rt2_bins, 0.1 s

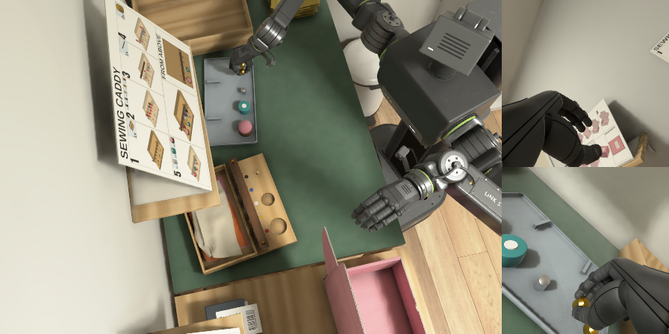R 420 -434 48, 0 0 -100, 91 -40 0, 9, tips 12 28 104, 20 47 105, 4 51 105, -8 34 48, -18 34 43. L 491 240 491, 84 4 -54, -54 -3 -84, 26, tips 13 -20 104, 18 -59 105, 4 -59 105, -11 -60 102, -23 -61 92. Base. Camera 776 379 1458, -14 -33 -93, -87 49 -4

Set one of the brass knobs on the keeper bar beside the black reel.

0 135 138 135 127 128 131 255 128 128 128 128 128 128 128 128 128 128 128 128 128 128 128 128 128 128 128 128 128 173 128 128 128 128 128 128 128 128 128 128 128 128 128 128 128 128 128 128
